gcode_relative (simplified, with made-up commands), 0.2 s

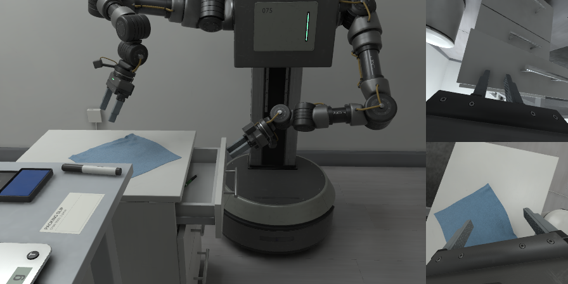R 398 -580 233, 25 -43 -87, -86 -50 0, 110. L 342 -180 63, 23 -81 -54, 96 27 0, 32. Camera 1571 -152 708, -89 -7 -44, -6 100 -2

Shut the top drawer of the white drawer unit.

T1 G91 G1 X0.1 Y0.0 Z0.0
T2 G91 G1 X0.3 Y-44.5 Z0.1 A0.0 B0.0 C-1.4 S32.0
